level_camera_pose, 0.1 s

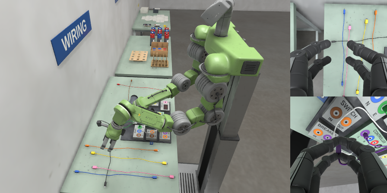R 59 987 1030, 34 90 28, -64 0 77, 0, tips 18 -4 145, 18 5 147, -18 7 147, -18 -8 147. L -191 803 688, -41 91 3, 8 0 100, 29, tips 18 23 147, 18 -23 147, -18 -23 147, -18 23 147. Base. Camera 1925, 0 59 81, 100 0 0
R515747507534590528436500577000t500500500i500500500m500500500r500500500 L452701422459591503508500600029t500500500i500500500m500500500r500500500 B500500500

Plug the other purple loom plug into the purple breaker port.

Rt500536470i500449449m500449450r500551450 B493498500
